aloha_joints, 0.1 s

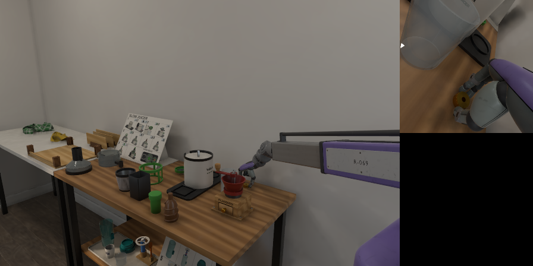R joints 22 76 309 27 -46 -53, 865 -260 16, 2 -7 -100, 96 26 0, 24, tips 15 26 122, 24 66 123, 6 65 123, -8 31 78, -18 32 71. Torso joints 693. Base. Camera -45 641 596, 80 -55 -25, -57 -82 -1
[0.390, 1.320, 0.309, 0.470, -0.803, -0.919, 0.26, 0.015, 0.026, 0.122, 0.024, 0.066, 0.123, 0.006, 0.065, 0.123, -0.008, 0.031, 0.078, -0.018, 0.032, 0.071, 0.693, 0.000, 0.000, 0.000]

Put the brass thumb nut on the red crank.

[0.390, 1.319, 0.309, 0.471, -0.802, -0.920, 0.09, 0.015, 0.034, 0.120, 0.023, 0.060, 0.122, 0.006, 0.062, 0.123, -0.008, 0.032, 0.077, -0.018, 0.032, 0.070, 0.693, 0.000, 0.000, 0.000]
